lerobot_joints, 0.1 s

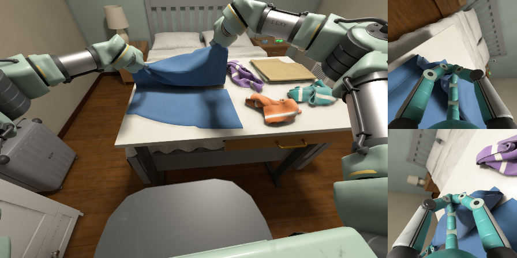R joints 107 32 -97 79 -145 70 42, 773 -211 1055, 86 -4 -51, -50 1 -86, 0, tips 0 -5 148, 5 3 145, -11 4 148. L joints 99 25 -98 77 -151 62 51, 788 141 972, 86 -4 -51, 51 -2 86, 0, tips 0 6 147, 6 -1 147, -11 -3 147. Torso joints 225. Base. Head -8 48. Camera 105 -11 1259, 66 -9 -75, -14 -99 0
{"right_j1.pos": 107.4, "right_j2.pos": 31.7, "right_j3.pos": -96.5, "right_j4.pos": 78.8, "right_j5.pos": -145.3, "right_j6.pos": 69.7, "right_j7.pos": 42.1, "right_grip.pos": 0, "right_thumb_x.pos": 0.0, "right_thumb_y.pos": -5.0, "right_thumb_z.pos": 147.6, "right_index_x.pos": 4.9, "right_index_y.pos": 3.3, "right_index_z.pos": 145.0, "right_middle_x.pos": -11.3, "right_middle_y.pos": 4.4, "right_middle_z.pos": 147.6, "left_j1.pos": 99.3, "left_j2.pos": 25.3, "left_j3.pos": -98.3, "left_j4.pos": 76.7, "left_j5.pos": -150.8, "left_j6.pos": 62.2, "left_j7.pos": 50.9, "left_grip.pos": 0, "left_thumb_x.pos": 0.0, "left_thumb_y.pos": 6.2, "left_thumb_z.pos": 147.2, "left_index_x.pos": 6.0, "left_index_y.pos": -1.3, "left_index_z.pos": 147.4, "left_middle_x.pos": -11.0, "left_middle_y.pos": -3.5, "left_middle_z.pos": 147.0, "t1.pos": 224.8, "forward.pos": 0.0, "left.pos": 0.0, "turn_left.pos": 0.0, "pan.pos": -8.1, "tilt.pos": 47.9}

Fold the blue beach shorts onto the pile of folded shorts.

{"right_j1.pos": 106.2, "right_j2.pos": 28.2, "right_j3.pos": -95.4, "right_j4.pos": 71.8, "right_j5.pos": -142.7, "right_j6.pos": 66.8, "right_j7.pos": 38.8, "right_grip.pos": 28, "right_thumb_x.pos": 0.0, "right_thumb_y.pos": 25.4, "right_thumb_z.pos": 125.2, "right_index_x.pos": -24.7, "right_index_y.pos": -14.3, "right_index_z.pos": 116.7, "right_middle_x.pos": 25.4, "right_middle_y.pos": -14.5, "right_middle_z.pos": 115.7, "left_j1.pos": 98.6, "left_j2.pos": 24.5, "left_j3.pos": -97.8, "left_j4.pos": 72.3, "left_j5.pos": -149.3, "left_j6.pos": 60.2, "left_j7.pos": 49.1, "left_grip.pos": 29, "left_thumb_x.pos": 0.0, "left_thumb_y.pos": -24.0, "left_thumb_z.pos": 125.6, "left_index_x.pos": -28.3, "left_index_y.pos": 16.1, "left_index_z.pos": 113.9, "left_middle_x.pos": 26.0, "left_middle_y.pos": 14.6, "left_middle_z.pos": 115.4, "t1.pos": 224.9, "forward.pos": -12.0, "left.pos": 1.0, "turn_left.pos": -0.7, "pan.pos": -8.1, "tilt.pos": 47.9}
